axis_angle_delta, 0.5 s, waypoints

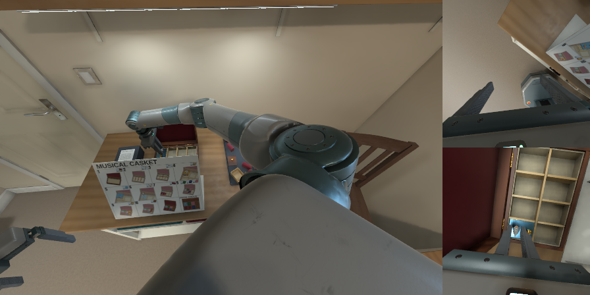R 726 -233 54, -1 -13 -99, -72 69 -8, 23. L 530 288 189, 0 0 -100, 0 -100 0, 128. Base. Head -50 52. Camera 105 -59 769, 39 -47 -79, -77 -64 0

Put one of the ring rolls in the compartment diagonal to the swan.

right position: -0.2 -0.1 2.3; rotation: 0.84 0.34 -0.43 0.7; gripper: 2.3
left position: 0.0 0.0 0.1
base: 0.0 0.0 0.0
